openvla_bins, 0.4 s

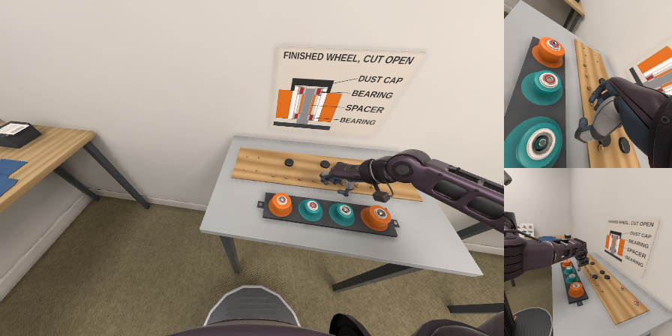R 254 66 534, -3 65 76, -74 -53 42, 20, tips 14 17 91, 14 62 92, 5 36 62, -8 34 55, -18 34 49. Base. Camera 1362, 0 -66 -75

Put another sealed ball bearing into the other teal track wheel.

191 95 157 127 166 170 62 128 128 128 128 128 128 128 128 128 128 128 128 128 128 128 128 128 128
